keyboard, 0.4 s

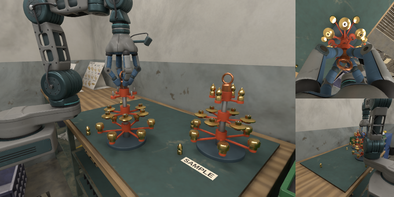R -89 92 576, 0 100 -1, -91 0 -42, 19, tips 0 -19 157, 19 0 156, 0 19 157, -20 0 157. Base. Camera 339, 0 26 96, 100 1 0

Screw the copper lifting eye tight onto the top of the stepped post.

> z8 thumb 0 -27 13 index 36 0 21 middle 1 39 24 ring -38 0 22
